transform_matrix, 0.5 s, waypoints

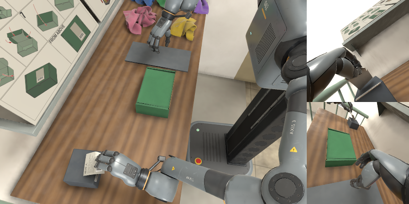R 460 -202 146, -9 3 -100, 68 73 -4, 49, tips 17 14 124, 27 79 124, 6 80 124, -16 80 121. L 602 383 148, 84 -21 -51, -49 11 -86, 0, tips 17 -43 123, 24 -55 124, 6 -55 124, -13 -52 121. Base. Camera 424 581 808, 5 -56 -83, -99 -11 2
right matrix: -0.728 0.680 -0.092 0.460 0.680 0.732 0.031 -0.202 0.088 -0.040 -0.995 0.146; gripper: 0.049; thumb: 0.017 0.014 0.124; index: 0.027 0.079 0.124; middle: 0.006 0.080 0.124; ring: -0.016 0.080 0.121
left matrix: -0.235 -0.495 0.837 0.602 -0.972 0.112 -0.207 0.383 0.009 -0.862 -0.507 0.148; gripper: 0.000; thumb: 0.017 -0.043 0.123; index: 0.024 -0.055 0.124; middle: 0.006 -0.055 0.124; ring: -0.013 -0.052 0.121
base: 0.000 0.000 0.000

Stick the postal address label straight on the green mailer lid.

right matrix: -0.727 0.680 -0.092 0.460 0.680 0.732 0.030 -0.202 0.088 -0.040 -0.995 0.146; index: 0.027 0.080 0.124
left matrix: -0.249 -0.490 0.835 0.564 -0.968 0.096 -0.232 0.302 0.033 -0.866 -0.498 0.181; thumb: 0.018 -0.048 0.121; index: 0.024 -0.052 0.123; middle: 0.006 -0.054 0.123
